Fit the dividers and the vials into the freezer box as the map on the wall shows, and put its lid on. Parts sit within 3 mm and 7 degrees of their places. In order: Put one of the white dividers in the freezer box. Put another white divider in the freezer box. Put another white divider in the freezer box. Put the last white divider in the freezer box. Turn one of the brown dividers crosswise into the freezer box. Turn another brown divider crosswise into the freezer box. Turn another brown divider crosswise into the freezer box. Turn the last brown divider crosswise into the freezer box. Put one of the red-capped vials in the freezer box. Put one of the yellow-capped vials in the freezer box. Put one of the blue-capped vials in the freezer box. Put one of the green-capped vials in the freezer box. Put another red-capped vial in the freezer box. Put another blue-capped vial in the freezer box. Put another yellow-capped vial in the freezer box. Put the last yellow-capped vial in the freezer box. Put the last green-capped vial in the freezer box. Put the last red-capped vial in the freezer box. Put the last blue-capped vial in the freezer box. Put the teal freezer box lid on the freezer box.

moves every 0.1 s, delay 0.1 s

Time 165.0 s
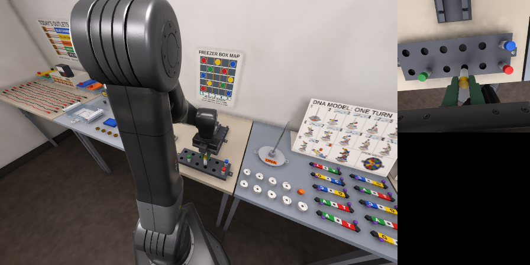C542 R507638360500600501591500459017e480512304

R465480520
R459490523
R457497524
R456500524
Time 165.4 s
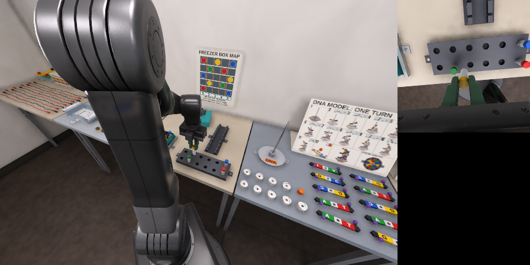C542 R492630368500600500591500459017e476511299

R456501525
R456500525
R456500525
R456501525
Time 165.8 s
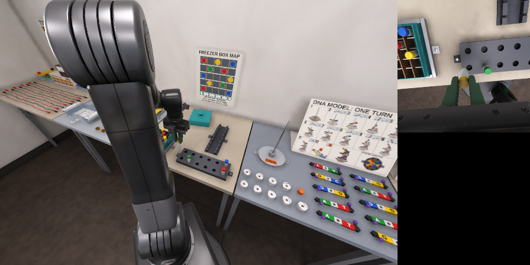C542 R472630379500600500591500459017e471513306

R456501524
R457500524
R457500524
R457500525
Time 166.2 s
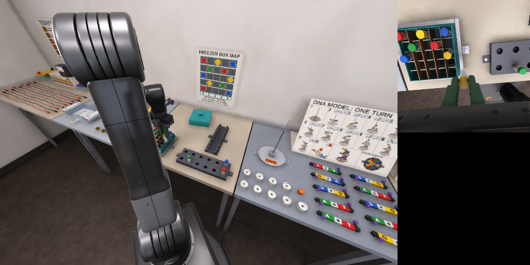C542 R453630390500600500591500459017e464516315

R458501524
R461503522
R469505517
R478507512
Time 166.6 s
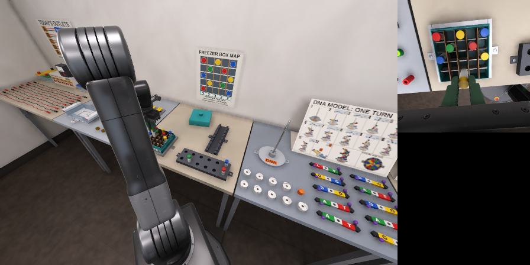C542 R437631399500600500591500459017e455521324

R489508505
R497508501
R501504499
hold
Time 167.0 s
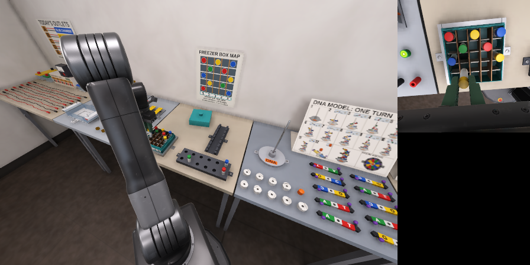C542 R431635403500600500591500459017e451524329

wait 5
R501499499
hold
hold
hold
R500504499
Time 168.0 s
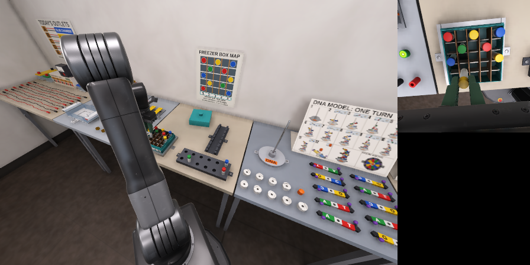C542 R431635403500600500591500459017e451524329

R500510499
R500516499
R500520499
R500520499
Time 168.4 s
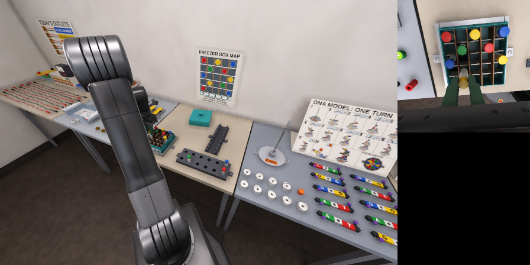C542 R431641403500600500591500459017e450525331

R501516499
R501512499
R500508499
R500504499
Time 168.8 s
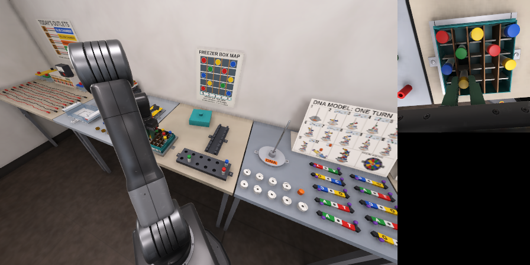C542 R431648403500600500591500459017e448528334

hold
hold
R501500500500500500514
hold
R500500499
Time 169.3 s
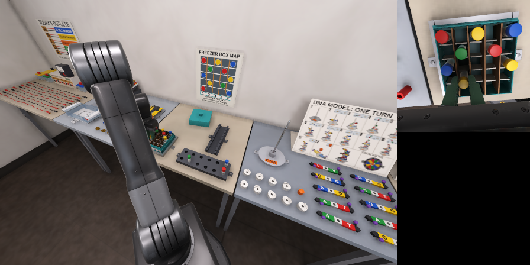C542 R431648403500600500591500459017e448528335

hold
hold
hold
R501494499
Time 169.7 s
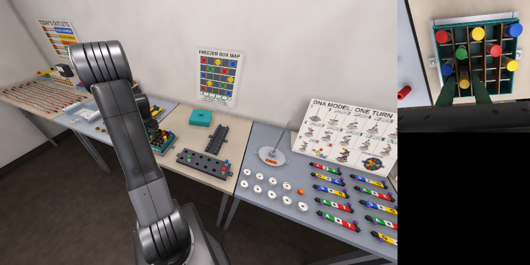C542 R431648403500600500591500459031e448528335

R501484499
R508478495
R521479487
R533485479
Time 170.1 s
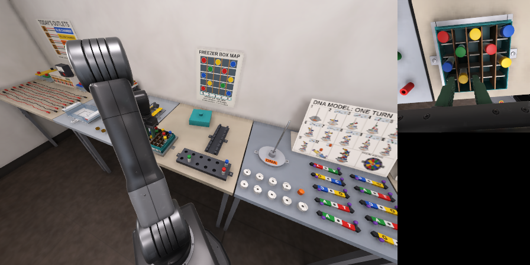C542 R433643402500600500591500459031e450526331

R539492475
R541497474
R542499474
R542499474
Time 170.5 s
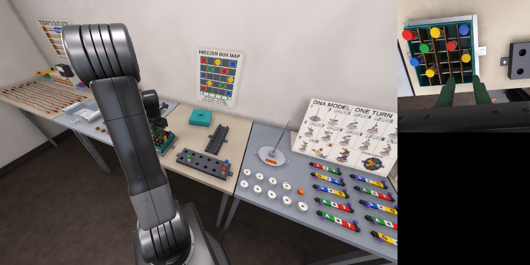C542 R449639392499600501591501459031e459519322

R541499474
R541500473
R541500473
R541501475
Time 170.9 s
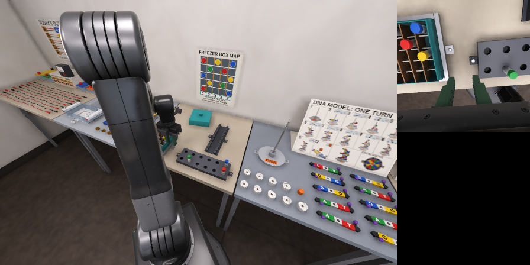C542 R467639381499600500591501459031e467515314

R540502475
R534505479
R524508485
R514510491
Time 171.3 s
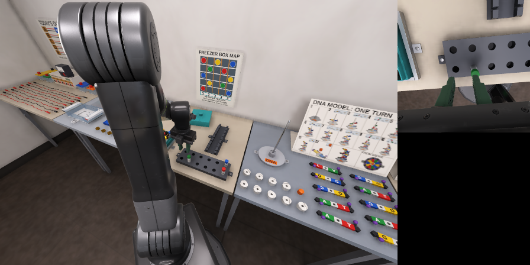C542 R482639371499600501591501459031e473513308

R505510496
R501507499
hold
hold
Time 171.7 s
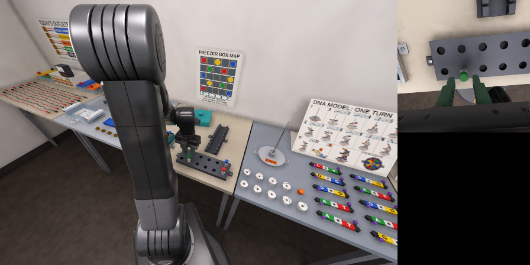C542 R488644368500600500591501459031e474514310

hold
hold
hold
R499500500
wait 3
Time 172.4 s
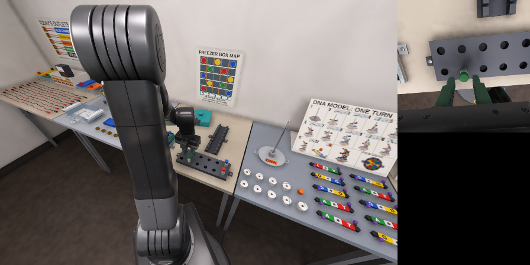C542 R487644368500600500591500459031e474514311

R500506499
R500512499
R499514500
R499512500
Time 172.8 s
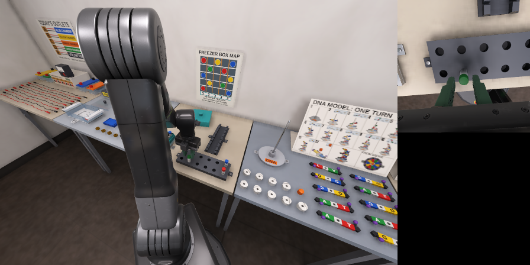C542 R487648368500600500591500459031e474515313

R500507499
hold
hold
R500499499500500500483
hold
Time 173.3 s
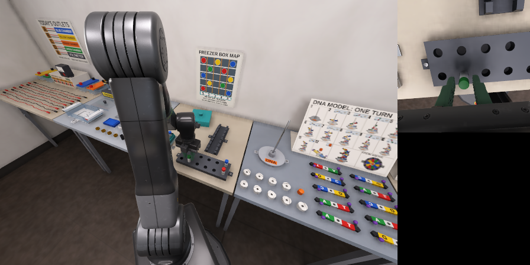C542 R487650368500600500591500459031e474516317

hold
hold
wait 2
R499499500
R499493500
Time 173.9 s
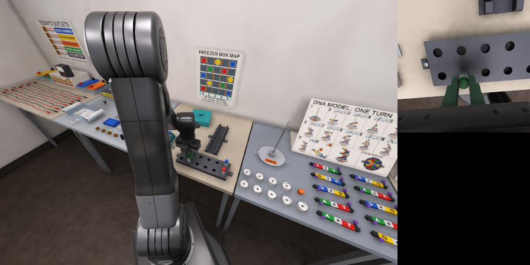C542 R487650368500600500591500459017e474516316

R500485500
R500475499
R498467500
R489465506
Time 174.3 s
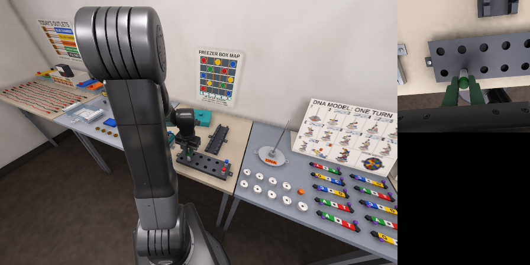C542 R487644368500600500591500459017e474514310

R478469514
R468480521
R462490525
R459497526
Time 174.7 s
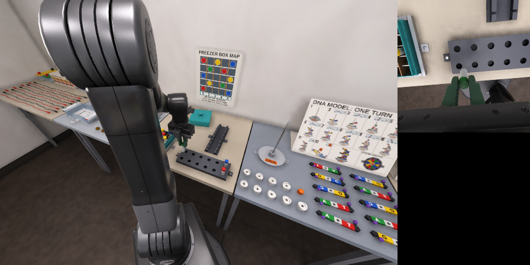C542 R479631374500600500591500459017e472512304

R459499526500500500500
R460500526
R461501526
R461502525
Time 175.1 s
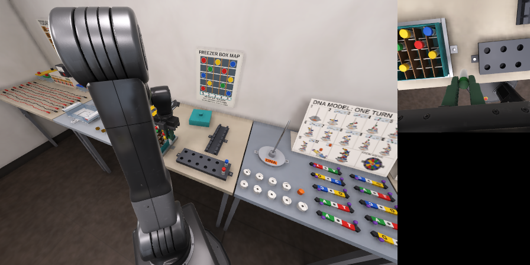C542 R461630386501600500591499459017e466515313

R463502523
R471504518
R481507512
R491508506
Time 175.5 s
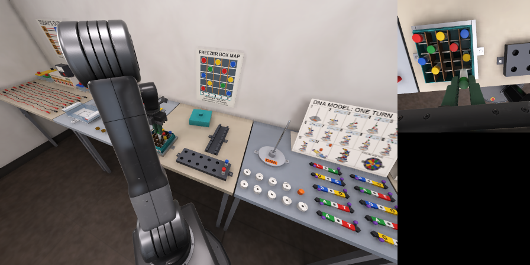C542 R445632396501600500591499459017e459519322

R497507501
R500504499
R501501499
hold
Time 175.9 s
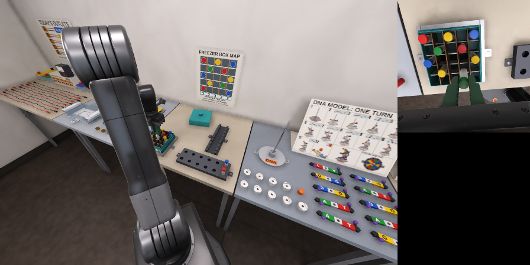C542 R443635397500600500591500459017e457521324

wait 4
R501499498
hold
hold
hold
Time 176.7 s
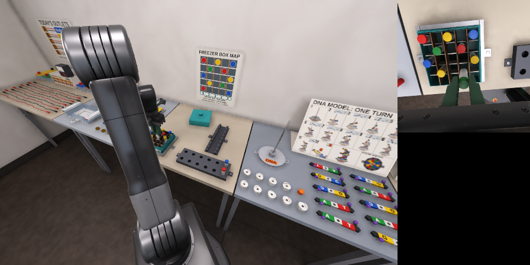C542 R443635397500600500591500459017e457521324

R500504499
R500510499
R500516499
R500521499
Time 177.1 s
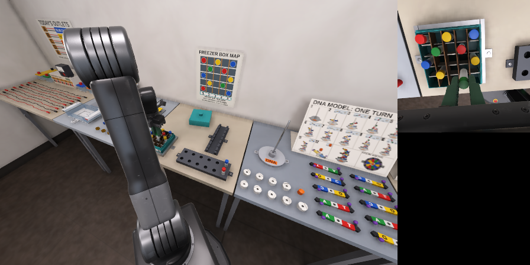C542 R443638397500600500591500459017e456521325

R500520499
R501516499
R501512499
R500508499
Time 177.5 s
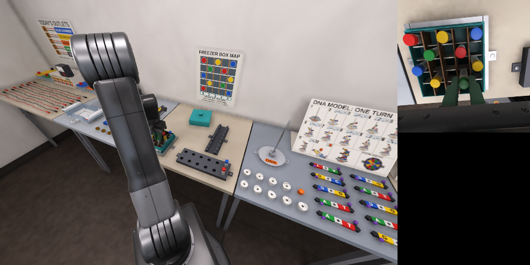C542 R443646397500600500591500459017e454524330

R500504499
hold
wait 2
R500499499500500500514
hold
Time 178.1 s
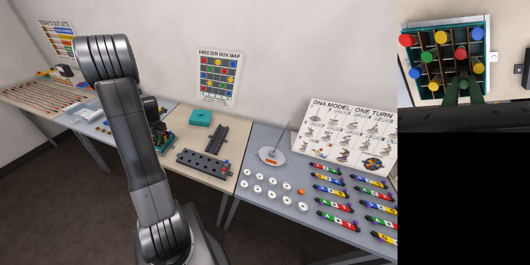C542 R443648397500600500591500459017e454525332

hold
hold
hold
hold
R501494499
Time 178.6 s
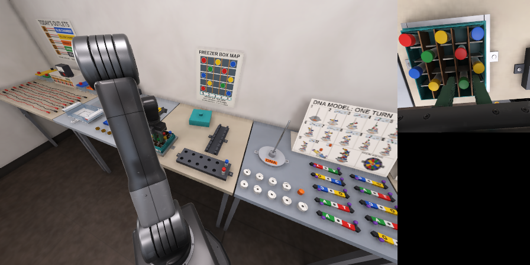C542 R443648397500600500591500459031e454525332

R501484499
R510478494
R525479485
R539485478
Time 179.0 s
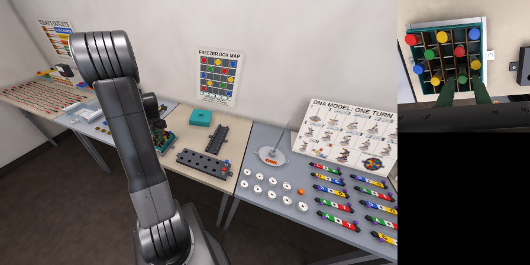C542 R445643396500600500591500459031e456522328

R545492474
R547497473
R547499473
R547500473
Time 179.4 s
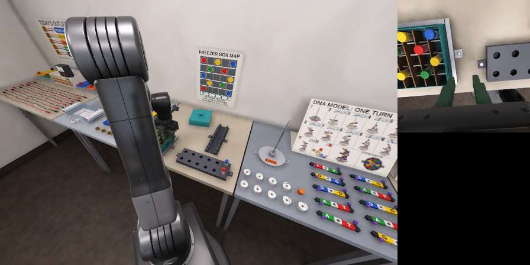C542 R463639386500600500591500459031e465517318

R548500473
R548499473
R547499473
R547500473
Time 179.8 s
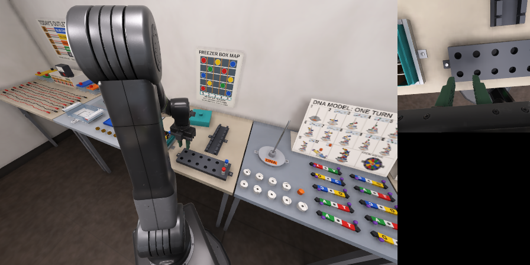C542 R482639376499600500591501459031e473514310

R547500474
R548500473
R548499473
R547500474
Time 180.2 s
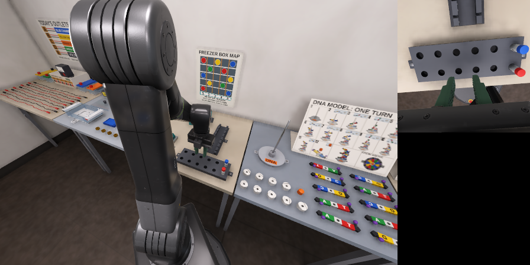C542 R505639363499600500591501459031e479513305

R546502475
R540505477
R530509483
R518510490
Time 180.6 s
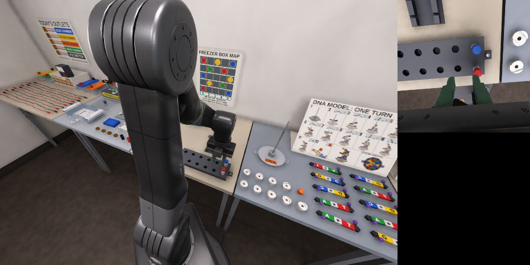C542 R524640352499600501591501459031e485513303

R508510496
R501507500
hold
R499500500
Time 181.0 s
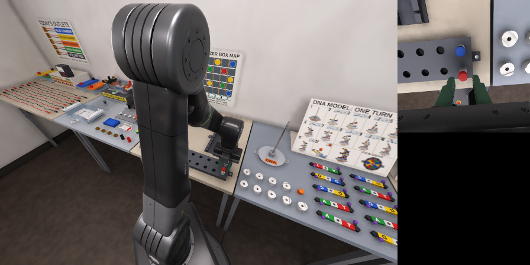C542 R529644349500600500591500459031e488514307

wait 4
R499500500
hold
hold
R499506500
R498512500
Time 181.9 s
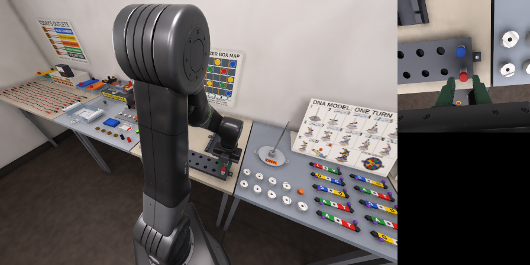C542 R529644350500600500591500459031e488514307

R499514500
R499511499
R499506499
R499502500
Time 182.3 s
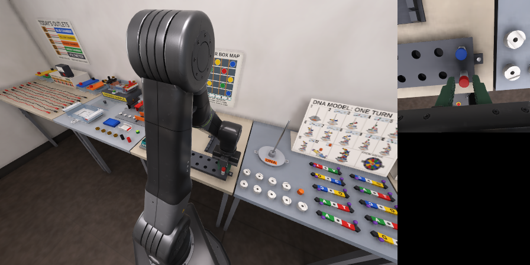C542 R529650349500600500591500459031e491515311

hold
R500499499500500500483
R500499499
hold
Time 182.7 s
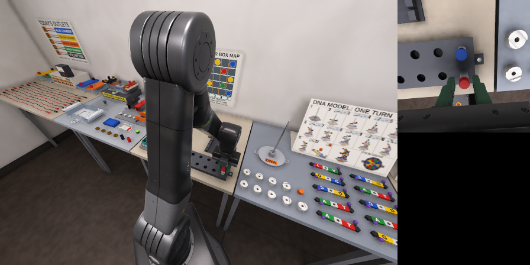C542 R529650349500600500591500459031e491516312

R499500500
R499499500
R499493500
R499485500
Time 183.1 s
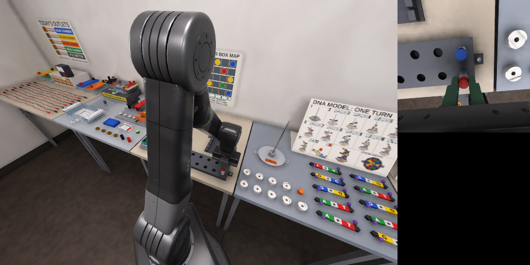C542 R529650350500600500591500459017e491516312

R499475499
R497467500
R485465506
R472468513
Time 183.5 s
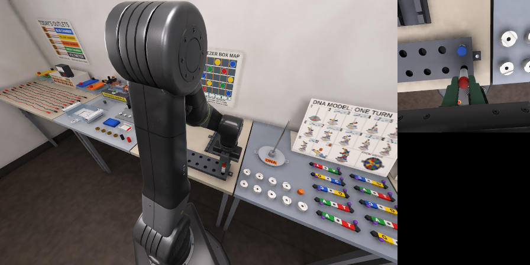C542 R529640350500600500591500459017e486513303

R461479518
R454491521
R452498523
R452500523
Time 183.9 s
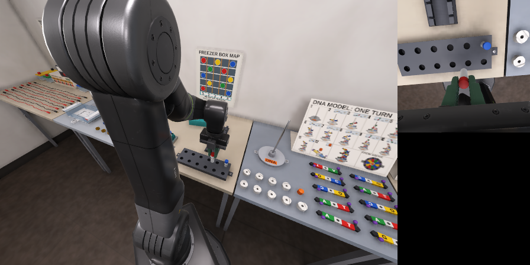C542 R513630357500600500591500459017e479511296

R451501523
R451501522
R452501522
R452500523
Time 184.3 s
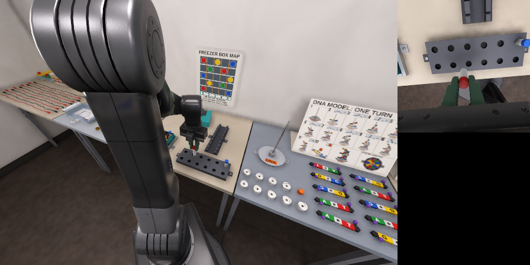C542 R492630367501600500591499459017e475511299

R452500523
R452501523
R451501523
R451501522
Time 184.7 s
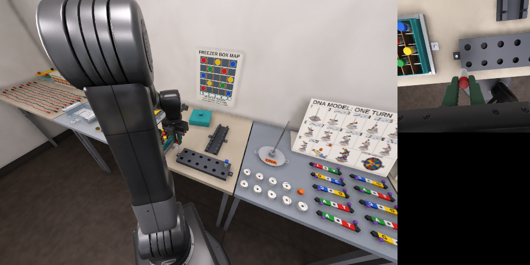C542 R471630377501600500591499459017e470513305

R452501522
R452500523
R452500523
R453501522
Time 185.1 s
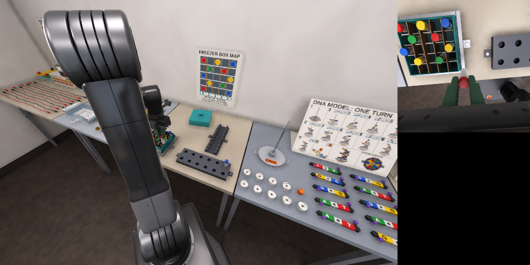C542 R450630387501600500591499459017e462516314

R454502521
R456502520
R465505516
R475507511
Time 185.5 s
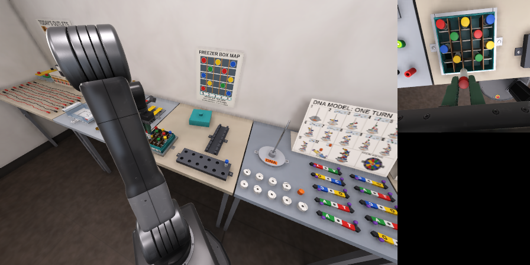C542 R430631396501600500591499459017e452521323

R488508505
R497508501
hold
hold
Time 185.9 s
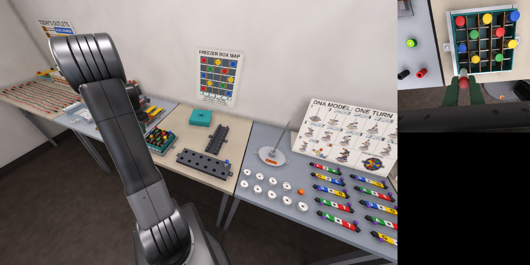C542 R423635400500600500591500459017e448524327

hold
R501500499
hold
R501504499
R501511499
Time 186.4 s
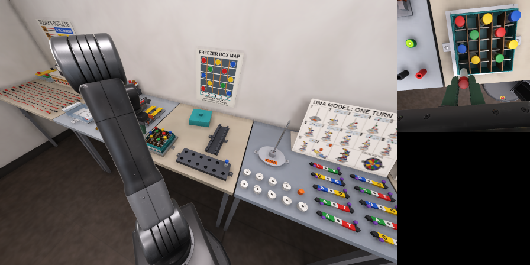C542 R423635400500600500591500459017e448524327

R500518499
R500524499
R501524499
R501518499
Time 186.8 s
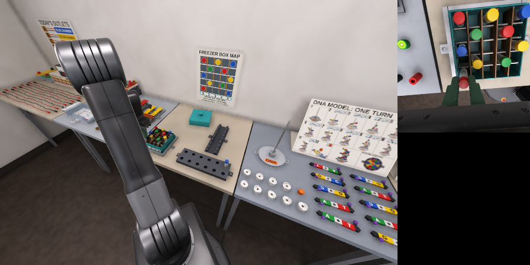C542 R423643400500600500591500459017e446527331

R500509499
R500503499
hold
R501500499
hold
R501500499500500500514
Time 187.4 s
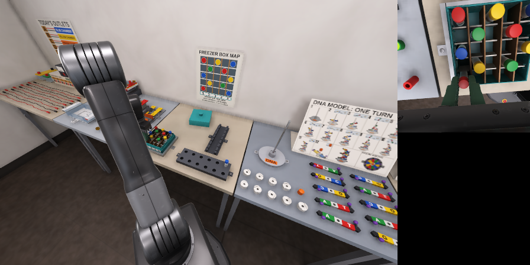C542 R423648400500600500591500459017e444528333

hold
hold
hold
hold
hold
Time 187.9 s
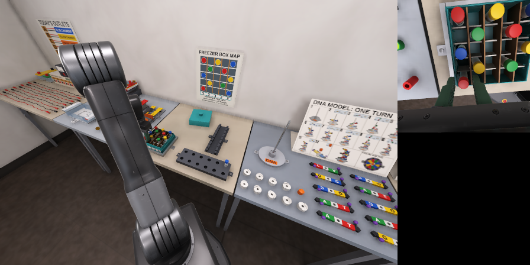C542 R423648399500600500591500459031e444528333

R500494499
R500485499
R509479496
R526478491
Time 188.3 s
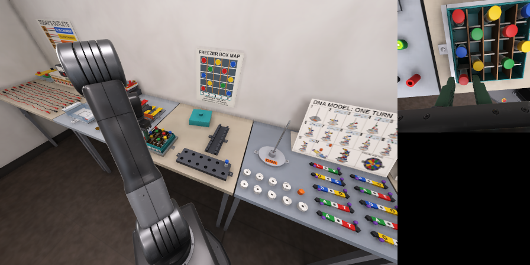C542 R423644399500600500591500459031e445527331

R540484486
R547492483
R549497482
R550499482
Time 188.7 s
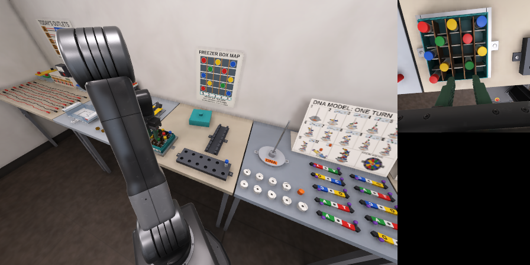C542 R441639393500600500591500459031e454521324

R550499482
R550499482
R549500482
R549500482
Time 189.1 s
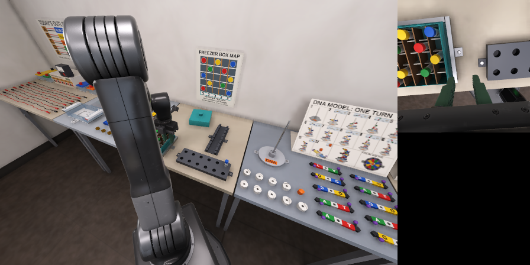C542 R463639386499600500591501459031e464517318

R550499482
R550499482
R549499483
R549500482
